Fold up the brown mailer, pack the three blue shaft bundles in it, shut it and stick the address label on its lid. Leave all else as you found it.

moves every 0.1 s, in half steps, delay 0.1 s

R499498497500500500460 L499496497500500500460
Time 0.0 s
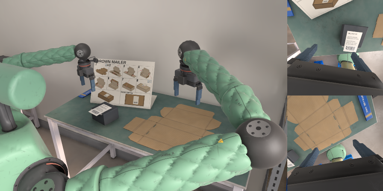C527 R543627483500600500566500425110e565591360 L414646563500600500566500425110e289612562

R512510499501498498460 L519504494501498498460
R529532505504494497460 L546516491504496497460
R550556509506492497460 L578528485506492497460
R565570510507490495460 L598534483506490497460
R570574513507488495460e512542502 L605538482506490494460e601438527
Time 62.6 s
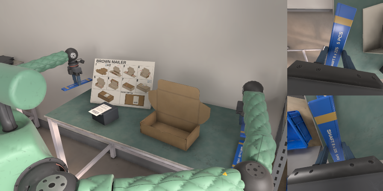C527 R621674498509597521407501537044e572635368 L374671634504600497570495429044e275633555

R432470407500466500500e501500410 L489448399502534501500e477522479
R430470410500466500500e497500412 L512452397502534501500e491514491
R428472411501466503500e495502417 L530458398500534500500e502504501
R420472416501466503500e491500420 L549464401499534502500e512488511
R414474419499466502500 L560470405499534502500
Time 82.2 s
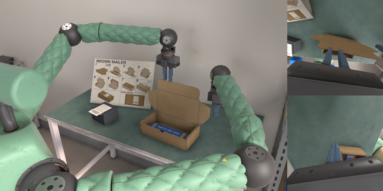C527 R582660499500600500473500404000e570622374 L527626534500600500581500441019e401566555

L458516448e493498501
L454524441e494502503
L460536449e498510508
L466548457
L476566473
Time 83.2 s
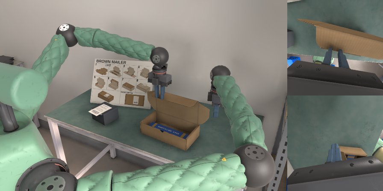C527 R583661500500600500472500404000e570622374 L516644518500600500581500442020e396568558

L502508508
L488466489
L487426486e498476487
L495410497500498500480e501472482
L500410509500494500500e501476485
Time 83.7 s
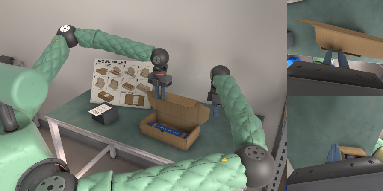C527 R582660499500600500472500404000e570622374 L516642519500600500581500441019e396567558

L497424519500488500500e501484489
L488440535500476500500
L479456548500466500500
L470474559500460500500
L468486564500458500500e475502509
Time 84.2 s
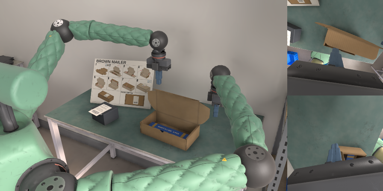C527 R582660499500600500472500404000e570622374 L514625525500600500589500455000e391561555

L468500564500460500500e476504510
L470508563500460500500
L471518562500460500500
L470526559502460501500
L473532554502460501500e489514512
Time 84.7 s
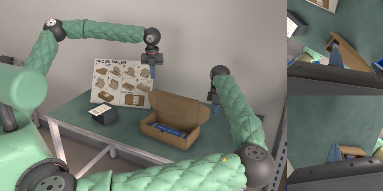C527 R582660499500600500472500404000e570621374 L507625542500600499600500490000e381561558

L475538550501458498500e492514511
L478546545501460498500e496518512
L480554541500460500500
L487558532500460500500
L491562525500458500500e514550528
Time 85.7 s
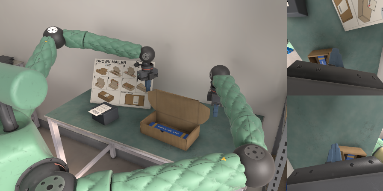C527 R582660499500600500472500404000e570622374 L501654558499600500583501556000e376572565

L498514499
hold
hold
hold
hold
L499496497
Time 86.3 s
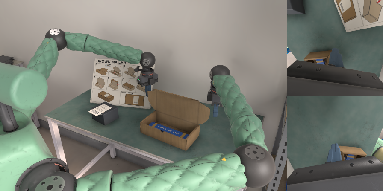C527 R582660499500600500472500404000e570621374 L501660558499600500583500556000e377574566

L500496496
hold
hold
hold
R480496487 L493496480e513500498
R465496477 L488496464e509496496
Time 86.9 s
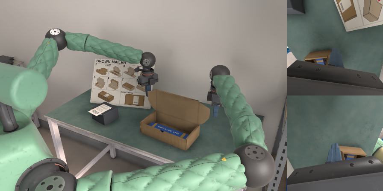C527 R582660499500600500472500404000e570622374 L501660557499600500583500556000e378574566

R462496473 L488496459501500498500e511498497
R470496479 L490498467e512504499
R473498483 L491498470e513504500
R467496485 L492498464e517500498
R460492481500506500500 L490492456498492499500e516496495
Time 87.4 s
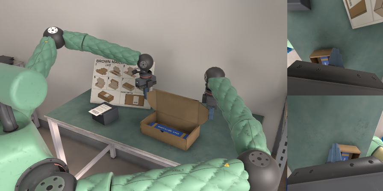C527 R575660493501600500472500404000e571622368 L498660549500600501583500556000e376572565

R457486479502514501500 L490486451498484499500e514490491
R456478481503524506500 L492480455496478495500
R457474488506528510500 L500476457493474492500
R456478501509528514500 L512478461489470487500
R459486512509528516500 L522484464487470486500
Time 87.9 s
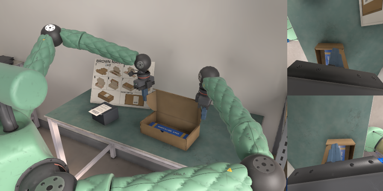C527 R564656489497600503456501410000e571621363 L497656538504600497572499570000e374568564

R468492521508526518500 L528492474486474488500
R477498526506522515500 L530498487489478492500
R494500524501528507500 L523500503493474496500e528500495
R507498520496532500524 L515498515498470504524e531490489
R514496517495522497500 L509494521500478504500
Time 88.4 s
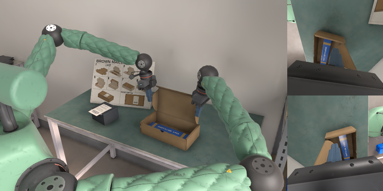C527 R559656494488599509436499424000e571623364 L504656535513599491553501585000e376568563

R514496517498508499540 L507496520501490503540
R513500514500502500540 L507500517500498500540
R510498510500500500532 L506498515500500500523
R504496505
hold
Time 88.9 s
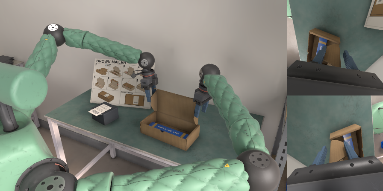C527 R563656498489599508431498428055e571622369 L506655540511599492547502588055e378567563

hold
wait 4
R499498497
hold
hold
hold
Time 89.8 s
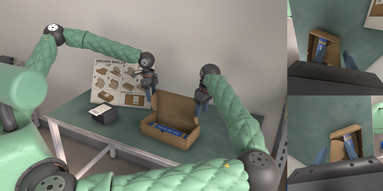C527 R563656498489599508431498428055e571622369 L506655540511599492547502588054e378567563

R494494506501484498500e498498517 L505496498503516499500
R490492510502470496500 L511494497505530498500
R489492512503462495500 L514492496505538498500
R488492509506462494500 L511494492505538498500e529516505
R479500500507462492500 L505502482508538498500e526512503
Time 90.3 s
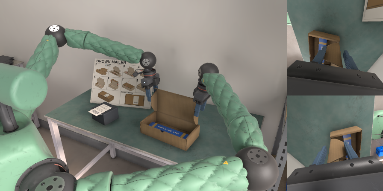C527 R562655500490599507444500417055e571621371 L508655539510599493561500579055e380569563

R472510489507462490500 L499510468512536495500e521508500
R467516482511464488500 L493516462515534492500e516508500
R469518481514468487500 L489518465516532491500e512504499
R476518485513476489500 L492516473515526490500
R480518487511480492500 L493516480512520491500
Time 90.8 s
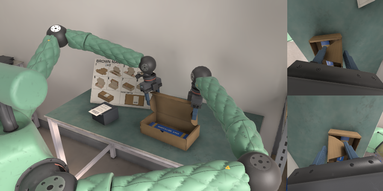C527 R556658498496599513474512404056e571623366 L508658533513599500583489555055e382569563

R482518490510482494500 L493516483509518491500
R484518491510482494500 L492516485508518493500
R482524490516478495500 L492522485509522487500
R483528489521474495500 L493526483510524481500
R485530490522474496500 L492528485511526479500
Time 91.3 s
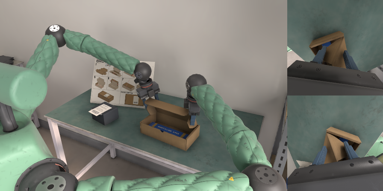C527 R553663495500597524493524403056e572628358 L506663528523597507590477538055e380569563

R486528492522476498500 L495526488509524480500e491522513
R489526494518478501500 L496524491505522482500
R493524496515480501500 L497520494503520486500
R496514498508488502500 L497512496502512492500
hold
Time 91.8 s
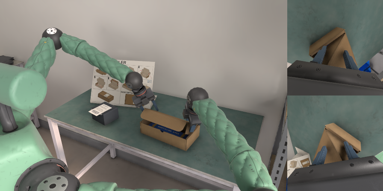C527 R550669493495591542513542410056e572637347 L505669526540591508590459516055e374574567

R497500501
hold
R496496495498500499515
R492472468
R483444439
R462432423
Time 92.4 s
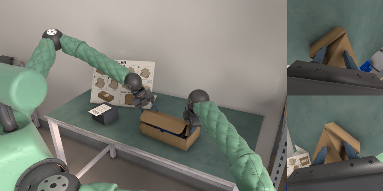C527 R550669491494591542515542411064e572637344 L505670526541591507590458514055e373574567

R440442434e494476460
R422464476e501482503
R409480521499500502500e506488556
R403496557e511494590
R414500563
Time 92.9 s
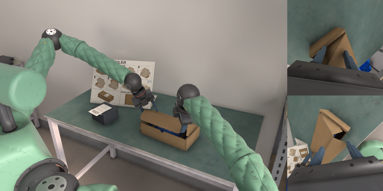C527 R534657481494590542515543411070e571631339 L505670525542591507590458514055e373574567

R448510547
R486520526
R509526516 L499498497500500500500
R515528519
R515526522 L499498497
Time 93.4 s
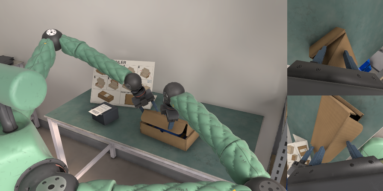C527 R524661491493591542514542410071e572632353 L505670526542591507590458514055e373575567

R515524522
R507532508
R497538496
R496528491
hold
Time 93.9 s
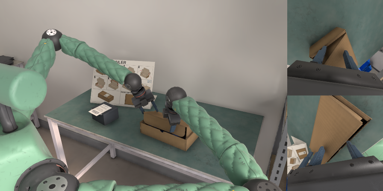C527 R526668495493591542514543411071e572636354 L505670526541591507590458514055e373575567

R499504497499500497497
R501502498498500499509
hold
hold
hold
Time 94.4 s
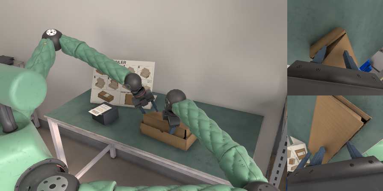C527 R526670494493590542514543411069e572637354 L505670526541591507590458514055e373575567

R501500498499500497497
R501500498499500497490
R501500498501498498490
R499504497500498500508
hold
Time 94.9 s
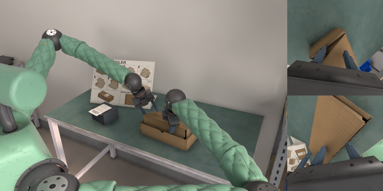C527 R526669494493590543514543411062e572636354 L505670526541591507590458514055e373575567

hold
R500500496499500497510 L496494500500500500510
R496496486 L477470513
R491496475 L457446529e442496507
R486512475 L447426535e426494506
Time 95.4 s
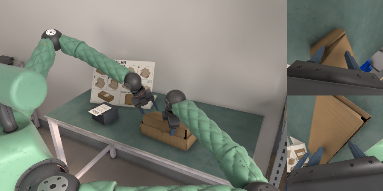C527 R526670493493590542514543411080e572637353 L504669527541591507590458514065e371575567

R485536481 L452422531e436494502
R491548488 L473450517
R497544494
R499534497
R501524498
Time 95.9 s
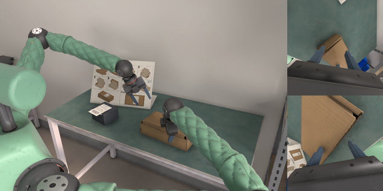C527 R524677489494590543514543411081e572640349 L495655533542591507590458514065e356573568

R499510497
hold
hold
R498500499
R496496500497500501476 L501498498498498499460
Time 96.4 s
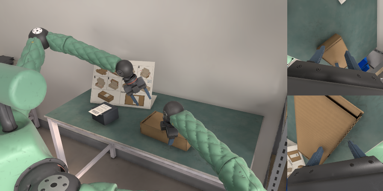C527 R524681489494590543515543411081e572642349 L495655533541591507590458514065e356573567

R490474501499500502500 L514500496490490501460
R477452506504502502500e500480521 L527502492481480501460
R446450516509508505500 L537502490476474503460
R412464525512514507500 L536502488476472503471
R392474532513518509500 L536500488475472505500
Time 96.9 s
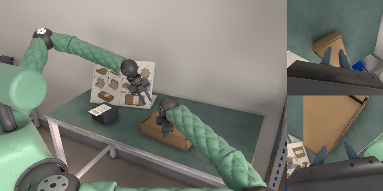C527 R516673492493589546510546412057e572639352 L501656532539592500587463532025e361573568

R389476533515518510500 L537498490474474502500e547512501
R391480534516516509500 L537498490474474502500
R391484534516516509500e492512587 L536498488476474503500
R391484537516516509500e488512594 L536500488476474503500
R392486540518516510500e482520601 L536502488474472502500
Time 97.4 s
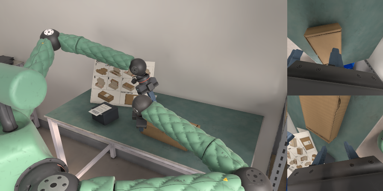C527 R489669501495581558493557418057e571640371 L511657529538592489577476559000e370575568

R395488543518516510500e477528606 L535508489474472502500
R398488545515518510500e471530612 L533516490476474503500
R398486545516518509500e465528615 L524522493476474503500
R395488543516516509500e458530616 L515526494476476503500
R392488540516516509500e451530617 L507518495486484501500
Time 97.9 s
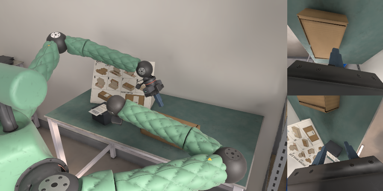C527 R462666512498572569476567430057e565645399 L519661527539589478560493580000e378579569

R395488539516516509500e446532612 L502506496496494500500
R396488537518516510500e438532610
R396486537518516510500e432528609 L500496496500500500500
R398490538516516509500
R407496541514516508500
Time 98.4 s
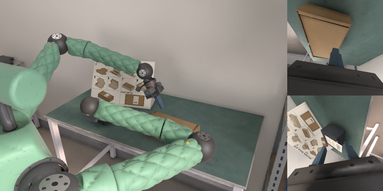C527 R435664523503562578461573444057e549650430 L519663527540588475556497582000e379581569

R438508544509510505500
R468518542
R493514526502500501500
hold
L499496497
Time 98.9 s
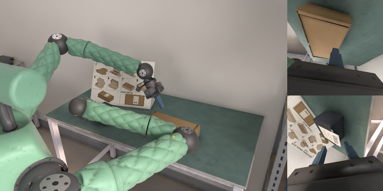C527 R424667532506558581455574450057e536655446 L520663527540588475557497582000e379581569

hold
hold
hold
hold
R502496496 L500498496
hold
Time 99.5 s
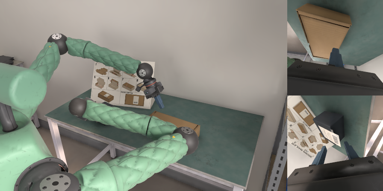C527 R424667532506558581455574450057e536655446 L519663527540588475557497582000e379581569

hold
R499498497
hold
R501504507
R501516528
R501524537
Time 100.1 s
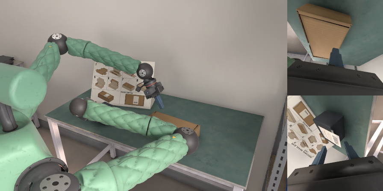C527 R424668533506558581455574450057e536655446 L519663527540588475557497582000e379581569

R500520534
R500512521
hold
hold
hold
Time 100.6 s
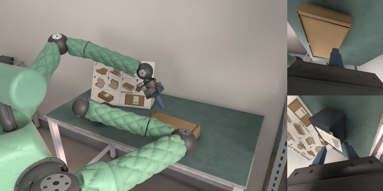C527 R424672540506558581455574450057e534658447 L519663527540588475557497582000e379581569

R499498497500500500460
R501498498500500500460
R501498498500500500460
R499496497500500500460
R499496497500500500479
hold
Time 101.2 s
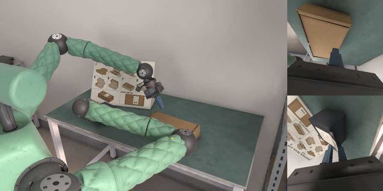C527 R424672540506558581455574450017e534658447 L519663527540588475557497582000e379581569

hold
hold
hold
hold
hold
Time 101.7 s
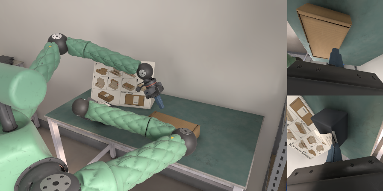C527 R425671540507556582456576452000e534657447 L519663527540588475557497582000e379581569

hold
R499480497
R504450502
R506414506
R512398504
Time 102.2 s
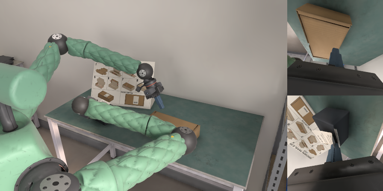C527 R425667541506557582456575451000e534655447 L519663527540588475557497582000e379581569

R533406493
R560426478
R583450461500498500500 L502498496
R592470452
R596484445500496500500
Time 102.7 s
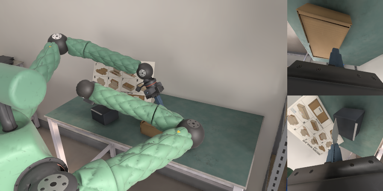C527 R436647538506558581456574450000e542644440 L519663527540588475557497582000e379581569

R594490444
R594494439500496500500e567514380
R591498438e562516377
R592502434500498500500e556520371
R592508436500496500500e550526366
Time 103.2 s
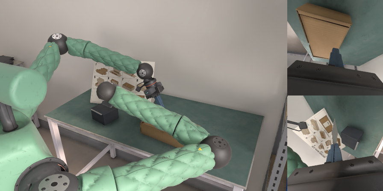C527 R461645523503558581457574449000e559645412 L519663527540588475556497582000e379581569

R591508438e541522365
R594510439500496500500e535524360
R596510445e526518364
R599510451500498500500e520516366
R602504462500496500500e513510375
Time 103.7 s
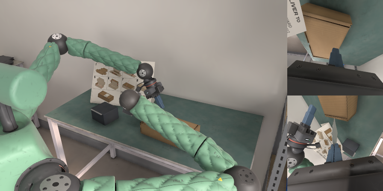C527 R485648508500558581459574447000e570649378 L519663527540588476557497582000e378581569

R607504471500496500500e505510389
R610496482e501504405
R607494492500498500500e499500422
R608490502500496500500
R604494506
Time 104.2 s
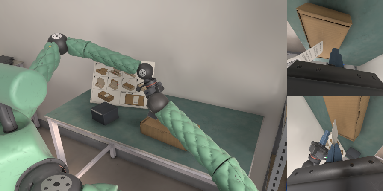C527 R513648502498558581460574446000e571649351 L520663527540588476557497582000e379581569

R576510507501498498500
R543526505
R517522502
R503506499500500500500
hold
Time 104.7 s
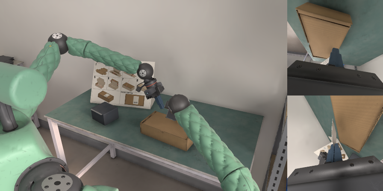C527 R530652503497558582461575446000e571651343 L520663527540588476557497582000e379581570

hold
R497498501
hold
R496498503
hold
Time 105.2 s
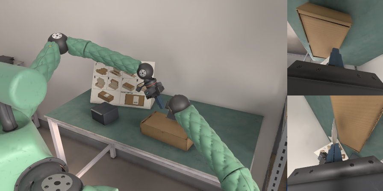C527 R530652503497558581461574446000e571651343 L520663527540588476557497582000e379581570

R495498502
hold
hold
hold
R503516499
